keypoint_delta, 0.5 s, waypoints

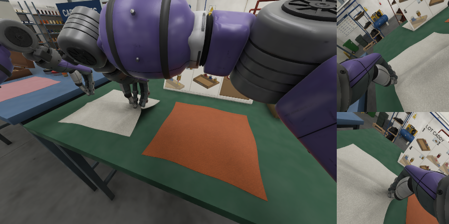R -112 213 335, 0 100 0, 38 0 93, 0, tips 15 37 125, 21 50 126, 4 52 126, -12 47 121. L -323 212 417, 0 100 0, -38 0 -93, 0, tips 14 -42 125, 21 -52 126, 4 -50 125, -12 -51 122. Base. Camera 270, 0 60 80, 100 0 0

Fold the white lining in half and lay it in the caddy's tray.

R500511500t502522492i499488495m501493497r500500500 L507509495498500496502500504t500503499i501497500m500495500r500495500 B500500500
